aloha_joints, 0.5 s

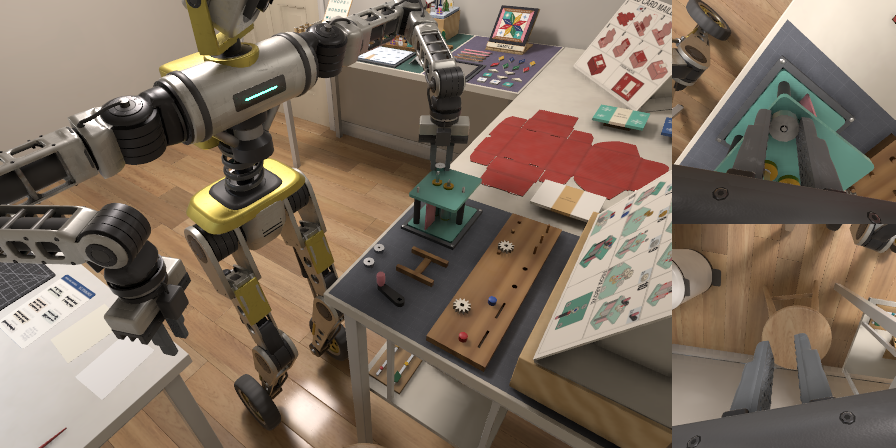R joints 76 92 -76 130 -89 90 8, 301 -358 194, 0 0 -100, -50 87 0, 20. L joints 70 95 -87 131 -100 76 -19, 280 364 123, 0 0 -100, 83 55 0, 24. Torso joints 447. Base. Camera 763 -420 715, -57 50 -65, 71 70 -8
[1.222, 1.652, -1.514, 2.290, -1.743, 1.330, -0.329, 0.22, 1.328, 1.599, -1.322, 2.263, -1.560, 1.569, 0.144, 0.18, 0.447, 0.000, 0.000, 0.000]

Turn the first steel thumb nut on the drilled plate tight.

[1.169, 1.654, -1.458, 2.290, -1.735, 1.329, -1.435, 0.00, 1.331, 1.599, -1.319, 2.263, -1.557, 1.574, 0.144, 0.18, 0.445, 0.000, 0.000, 0.000]
